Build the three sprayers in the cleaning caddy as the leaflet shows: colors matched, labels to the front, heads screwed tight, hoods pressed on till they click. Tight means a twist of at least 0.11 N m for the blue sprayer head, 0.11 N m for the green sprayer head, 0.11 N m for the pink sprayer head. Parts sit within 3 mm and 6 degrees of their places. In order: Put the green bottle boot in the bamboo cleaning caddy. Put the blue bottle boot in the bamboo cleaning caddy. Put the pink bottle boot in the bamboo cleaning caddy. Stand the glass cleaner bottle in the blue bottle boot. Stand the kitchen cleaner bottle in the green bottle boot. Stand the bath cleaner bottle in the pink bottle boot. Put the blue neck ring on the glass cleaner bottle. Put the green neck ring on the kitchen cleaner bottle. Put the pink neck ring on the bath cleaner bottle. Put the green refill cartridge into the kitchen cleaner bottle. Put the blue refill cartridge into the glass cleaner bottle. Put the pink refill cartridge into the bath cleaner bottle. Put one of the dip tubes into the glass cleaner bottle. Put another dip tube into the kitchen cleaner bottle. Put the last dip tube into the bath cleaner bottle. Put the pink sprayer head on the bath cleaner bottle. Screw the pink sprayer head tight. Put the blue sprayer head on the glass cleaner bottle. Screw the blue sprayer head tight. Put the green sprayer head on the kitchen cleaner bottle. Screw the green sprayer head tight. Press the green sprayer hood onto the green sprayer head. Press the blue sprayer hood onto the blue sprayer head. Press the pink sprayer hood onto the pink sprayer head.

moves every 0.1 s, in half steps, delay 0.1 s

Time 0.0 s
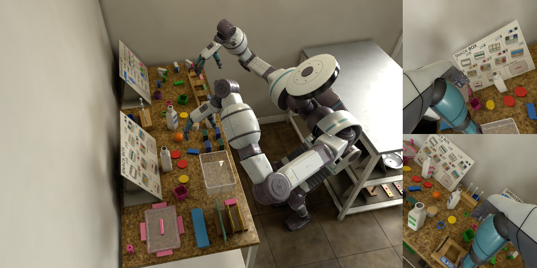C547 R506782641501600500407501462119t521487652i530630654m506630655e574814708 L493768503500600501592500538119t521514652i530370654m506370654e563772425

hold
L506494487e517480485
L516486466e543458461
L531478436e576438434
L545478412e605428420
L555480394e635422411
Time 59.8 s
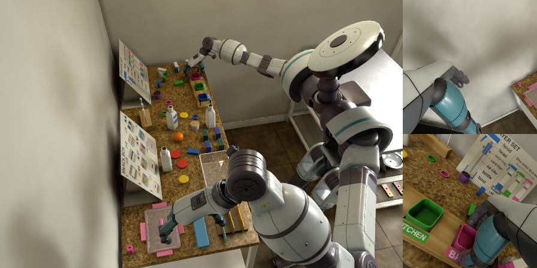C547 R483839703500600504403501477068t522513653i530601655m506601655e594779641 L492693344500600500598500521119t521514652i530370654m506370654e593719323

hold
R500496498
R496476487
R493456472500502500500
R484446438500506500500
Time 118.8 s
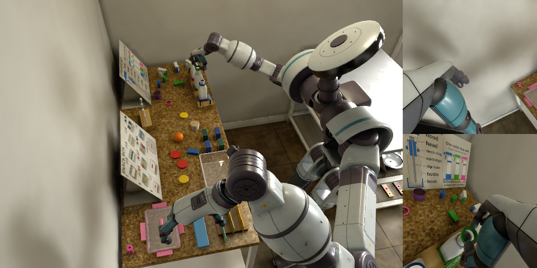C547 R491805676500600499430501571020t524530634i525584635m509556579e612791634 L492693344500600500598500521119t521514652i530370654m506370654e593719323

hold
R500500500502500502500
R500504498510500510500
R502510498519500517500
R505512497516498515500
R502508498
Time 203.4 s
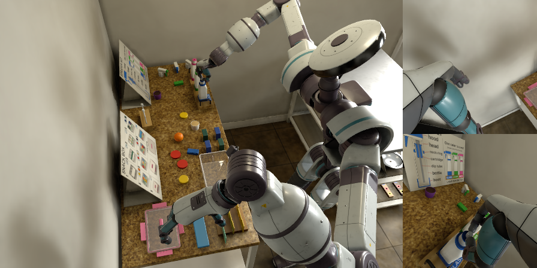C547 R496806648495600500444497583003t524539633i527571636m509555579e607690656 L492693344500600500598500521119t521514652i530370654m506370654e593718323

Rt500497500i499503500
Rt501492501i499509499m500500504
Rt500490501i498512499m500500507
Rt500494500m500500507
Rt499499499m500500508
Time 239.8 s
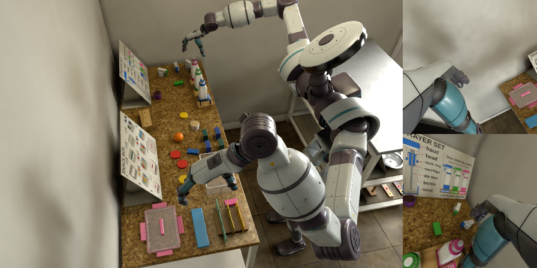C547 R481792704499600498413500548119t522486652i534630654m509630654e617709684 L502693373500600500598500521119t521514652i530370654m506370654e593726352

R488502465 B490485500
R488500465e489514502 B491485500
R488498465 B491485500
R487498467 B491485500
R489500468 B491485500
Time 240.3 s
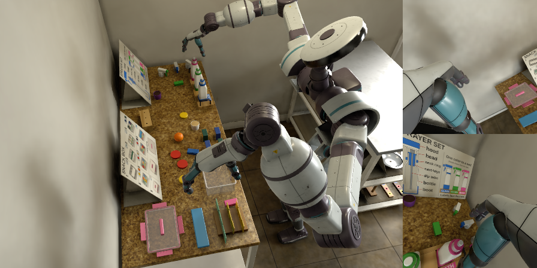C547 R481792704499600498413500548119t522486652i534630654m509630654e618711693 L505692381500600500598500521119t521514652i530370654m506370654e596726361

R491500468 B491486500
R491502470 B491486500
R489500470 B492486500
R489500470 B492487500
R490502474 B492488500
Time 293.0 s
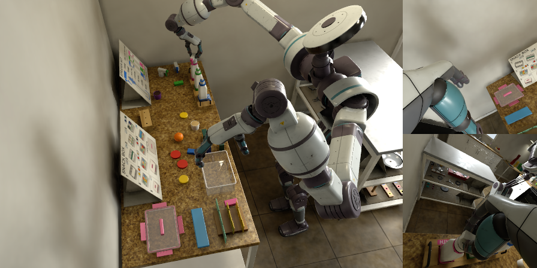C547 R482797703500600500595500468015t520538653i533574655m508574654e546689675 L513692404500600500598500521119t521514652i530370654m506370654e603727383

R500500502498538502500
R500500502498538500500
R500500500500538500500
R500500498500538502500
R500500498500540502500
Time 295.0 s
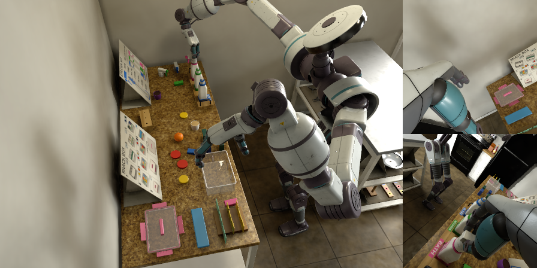C547 R482797703500600499534499406015t520538653i533574655m508574654e557691686 L513693404500600500598500521119t521514652i530370654m506370654e604727383

hold
Rt503519494i499491497m500491496
Rt500499500i500499500m500499500
Ri500501500m500501500
hold
Rt500501500i500501500m500501500
Rt500500499i500501500m500501500
Rt500497500i500505500m500505500
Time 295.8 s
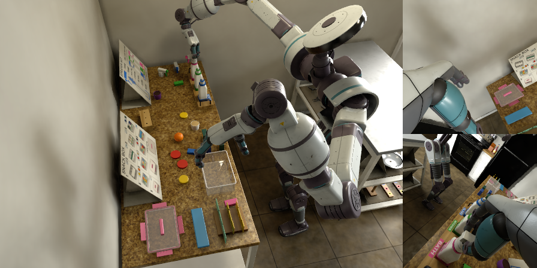C547 R482797703500600499534499406021t520535653i533576655m508576655e557691686 L513693404500600500598500521119t521514652i530370654m506370654e604727383

Rt501493499i500510499m500510499
Rt501492500i500511500m501511500
Rt501496500i501507500m501507500
hold
hold
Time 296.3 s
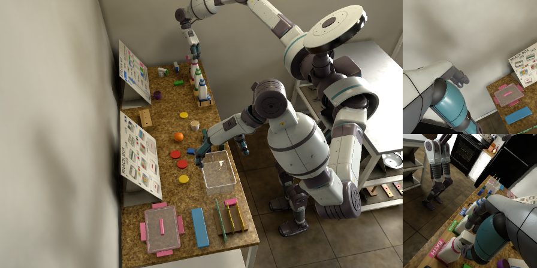C547 R482797703500600499534499406039t521528653i533587655m509587655e557691686 L513693404500600500598500521119t521514652i530370654m506370654e604727383

R500488500500496500500t500501500
R500464500500488500500
R498454500500464500500
R500466500500428500500
R498486498500402500500
R496496497500390498500
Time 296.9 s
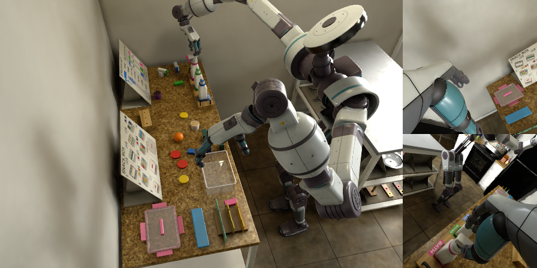C547 R483790703499600499557500418038t521529653i534587655m509587655e555689683 L513692404500600500598500521119t521514652i530370654m506370654e604727383

R496500499502386498500
R500502500502384498500
R502500500502384498500e498444461
R502498500504384499500
R500498500504384501500
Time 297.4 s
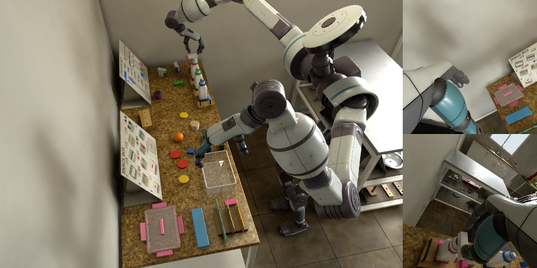C547 R482790703500600497600500505038t521529653i534587655m509587655e549681673 L513693404500600500598500521119t521514652i530370654m506370654e603727383

R498500498502384500500
R500500500502384500500
R500500500502384500500
R502500500502384502500
R502502500500386502500
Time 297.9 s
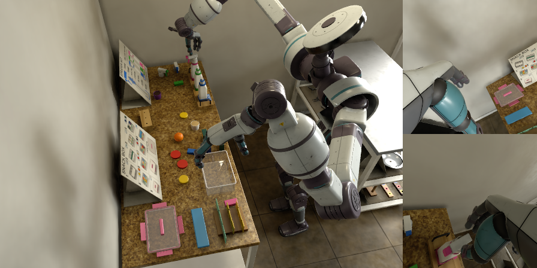C547 R482789702501600499547501588038t521529653i534587655m509587655e561667674 L513693404500600501598500521119t521514652i530370654m506370654e603727383

R502510498500398502500
R502522498500420502500
R500536498500448502500
R498542500500474502500
R500536500e493512505
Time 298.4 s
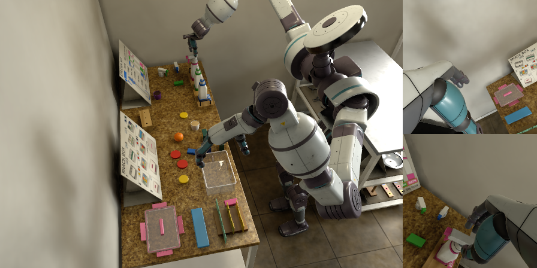C547 R482793702501600499470501595038t521529653i534587655m509587655e578664683 L513692404500600501598500521119t521514652i530370654m506370654e604727383

R500518500e494504499
hold
hold
hold
Rt500503500i500496500m500496500
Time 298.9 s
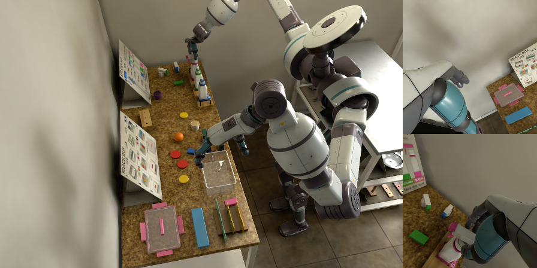C547 R482797702500600499467501594038t521529653i534587655m509587655e577665684 L513693404500600500598500521119t521514652i530370654m506370654e603727383

Rt500504500i500495500m500495500
Rt500504500i500495500m500495500
Rt500504500i500495500m500494500
Ri500495500m500495500
Rt500503500i500495500m500494500
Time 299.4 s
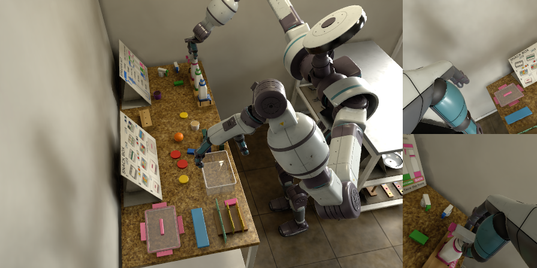C547 R482797702500600499467501594028t521533653i534581655m509581655e577665684 L513693404500600500598500521119t521514652i530370654m506370654e603727383

Rt500503500i500495500m500494500
Rt500504500i500495500m500494500
Rt500499500i500494500m500499499
Rt500501500i500499500m500498499
Rt501515496i499494497m499493496
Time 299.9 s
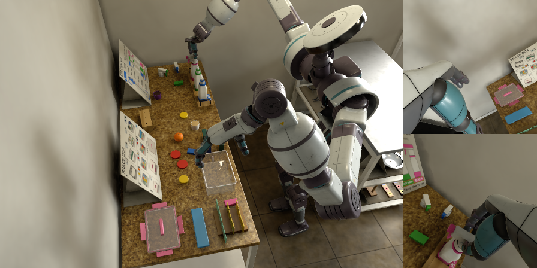C547 R482797702500600499467501594019t521535653i534574655m509575655e577665684 L513693404500600500598500521119t521514652i530370654m506370654e603727383

Rt503529490i498489495m499487494
Rt504538485i497483493m499482492
Rt504536486
R500498500500512500500
R502498500500534500500
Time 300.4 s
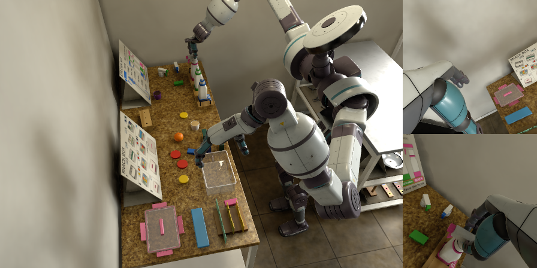C547 R482797702500600499467501594016t522538653i534574654m510574654e577665684 L513693404500600500598500521119t521514652i530370654m506370654e603727383

R502498500500562500500
R500500500500588500500
R498502500500604500500
R500502498500608498500e419536462
R500502498500608498500
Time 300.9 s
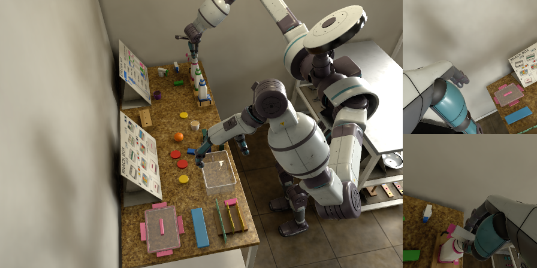C547 R482797703499600499525501597016t522538653i534574654m510574654e565669679 L513693404500600500598500521119t521514652i530370654m506370654e603727383

R500500498500608498500
R500500498498610500500
R500500500498610500500
R500502500498608500500
R500502500498608500500
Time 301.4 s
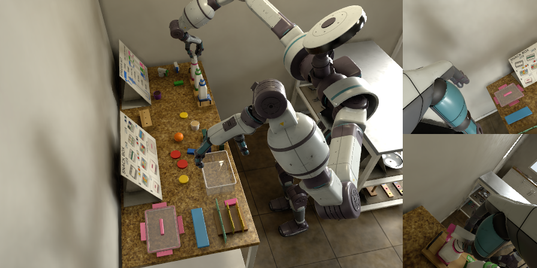C547 R483797702499600500594501533016t522538653i534573654m510574654e550681674 L513693404500600500598500521119t521514652i530370654m506370654e603727383

R500500500498608500500
R502500502498608500500
R502500502498608500500
R502500502498610502500
R502500502498604502500
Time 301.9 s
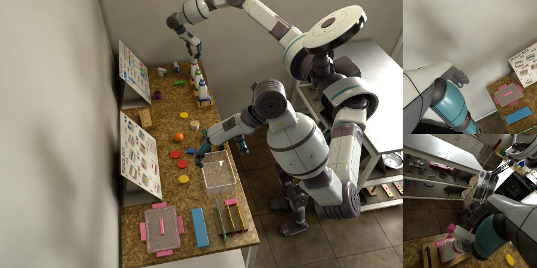C547 R482798702500600500581500442016t522538653i534574654m510574654e550693680 L513693404500600500598500521119t521514652i530370654m506370654e603727383

R502500500498596502500
R500500500498584502500
R500500500498568502500e553484533
R500500500498552502500
R500500500500538502500t508535486i497485494m497481490
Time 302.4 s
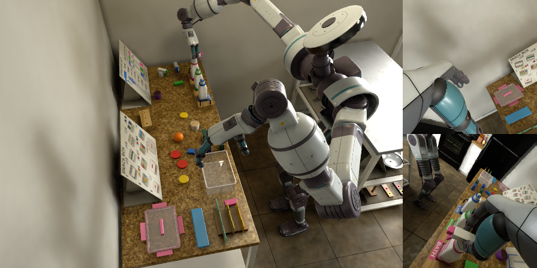C547 R482798702500600500516500401015t519538652i534572654m511575655e563692691 L513692404500600501598500521119t521514652i530370654m506370654e603727383

R500500500500524500500
R500500502500512500500
hold
hold
hold
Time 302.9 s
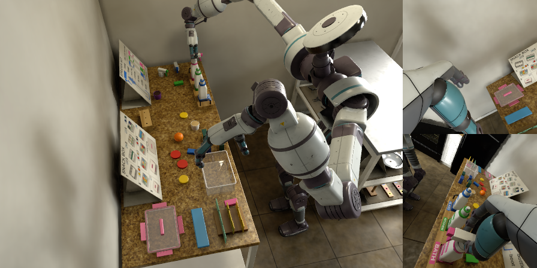C547 R482798702500600499497499400015t518538652i534572654m510576655e568690693 L513693404500600500598500521119t521514652i530370654m506370654e604727383

Rt505518495i499493498m498489496
Rt499500500i500499500m500499500
Rt500499500i500501500m500501500
R500500500
Rt501501500i500501500m500501500
Rt501500500i500501500
Rt501496500i500506500m500505500
Rt503493500i500511500m500509499
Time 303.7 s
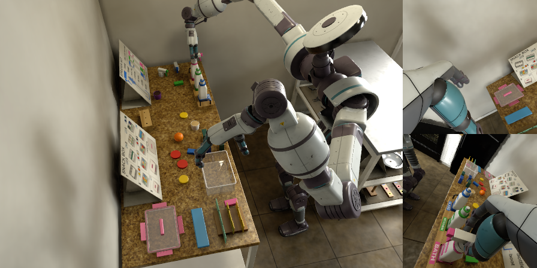C547 R482797702500600499496499400021t517535653i534574654m510578655e568690693 L513693404500600500598500521119t521514652i530370654m506370654e604727383

Rt503490500i500513500m499512499
Ri500511500
Rt501497500m499504500
hold
R500484500
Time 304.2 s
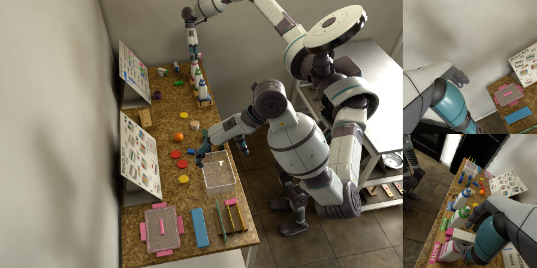C547 R482797702500600499496499400044t521525653i534589654m509591654e568690693 L513693404500600500598500521119t521514652i530370654m506370654e604727383

R498454502500502500500
R486438512500516500500t501500500
R465444527500538500500
R448478542500556500500
R436516552500566500500
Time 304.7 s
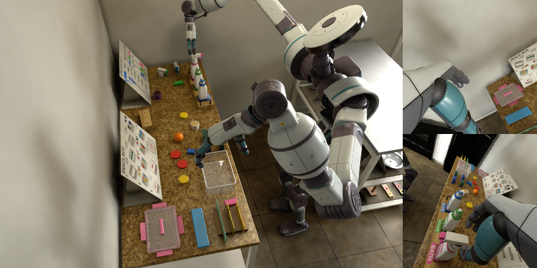C547 R479787705500600499484499401044t521526653i534590654m509590654e570686693 L513693403500600501598500521119t521514652i530370654m506370654e604727383

R434552556500570500500
R432570555502570502500
R434578554504572503500
R434582554504572503500
R439584550503568505500
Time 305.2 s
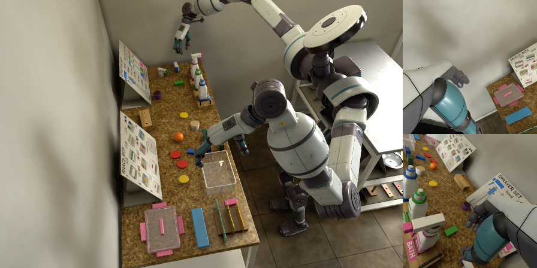C547 R463799719502600499430500428044t521526653i534590654m509590654e565695693 L513693404500600500598500521119t521514652i530370654m506370654e604727383

R444588545503560505500
R455584537503548505500
R467578529502536502500
R479564519502524502500
R488552510504514503500
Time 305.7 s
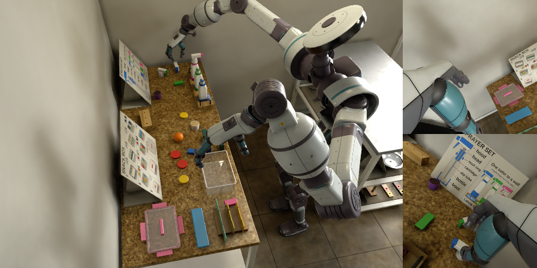C547 R450819730501600499405501469044t521526653i534590654m509590654e555708690 L513693404500600500598500521119t521514652i530370654m506370654e604727383

R495534503
R500516500502502502500
hold
hold
hold
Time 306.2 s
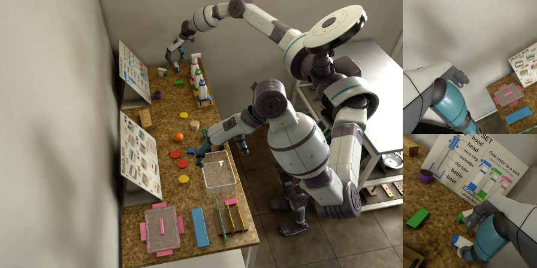C547 R449827731500600500403500476044t521526653i534590654m509590654e553713690 L513692404500600500598500521119t521514652i530370654m506370654e604727383

hold
hold
R498502500
hold
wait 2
R502516502
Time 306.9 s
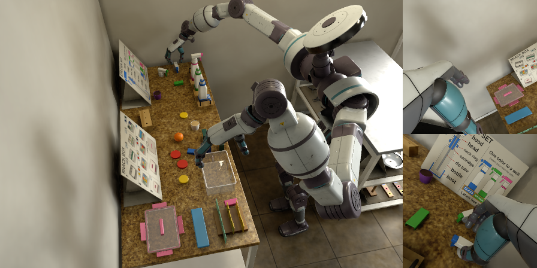C547 R449827731500600500403500476044t521526653i534590654m509590654e553713690 L513693404500600500598500521119t521514652i530370654m506370654e604727383

R501532504500498502500
R501542504
R500540502
R500532500
R502524500
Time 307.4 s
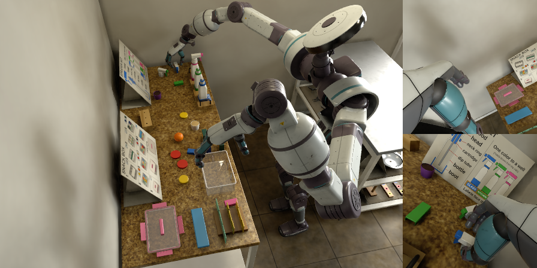C547 R449835732500600500403500475044t521526653i534590654m509590654e552719690 L513692404500600500598500521119t521514652i530370654m506370654e604727383

R502512498500500500500
hold
R500500500
hold
Rt500501500m500499500
Rt500504500i500497500m500495500
hold
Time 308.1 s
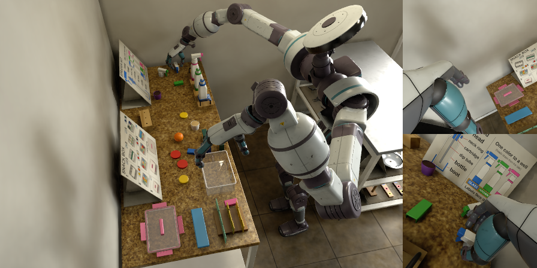C547 R449837732500600500403500475044t521526653i534590654m509590654e551722690 L513693404500600500598500521119t521514652i530370654m506370654e604727383

Rt500504500i500497500m500495500
Rt500503500i500497500m500495500
Rt500503500i500497500m500495500
Ri500497500m500495500
Rt500503500i500497500m500495500
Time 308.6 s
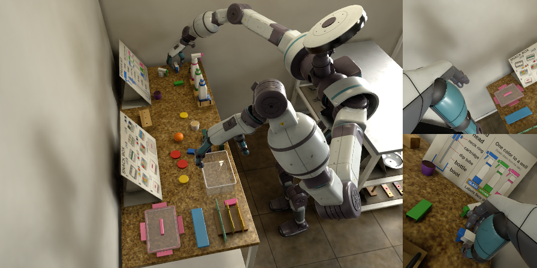C547 R449837732500600500403500475032t522531653i534585654m509582654e551722690 L513693404500600500598500521119t521514652i530370654m506370654e604727383

Rt500503500i500497500m500495500
Rt500503500i500497500m500495500
Rt499503500i500497500m500495500
Rt499503500i500497500m500495500
Rt500499501i500497501m500500499
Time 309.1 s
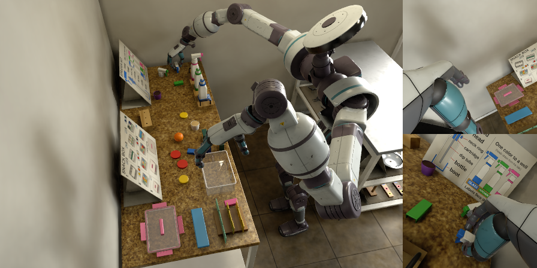C547 R449837732500600500403500475023t522535653i534580654m509575655e551722690 L513693404500600500598500521119t521514652i530370654m506370654e604727383

R500498500t500499500i500497500m500501499
R500494500i500496500
R500474500i500495500
R500450498
R501418496500498500500i500495500e509434497
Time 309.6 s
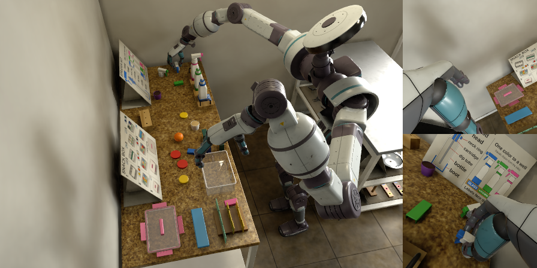C547 R449836732500600500403500475021t522534653i534575655m509575654e552720690 L513693404500600500598500521119t521514652i530370654m506370654e604727383

R503398494i500494500e512420492 Le500502500
R506384489500494500500i500494500e516410491
R511378484498492498500i500494500e524410492
R517376474498486498500t500508498i499496498m500497499e532410493
R524376466500480498500t502523494i497491496m499490497e532408489
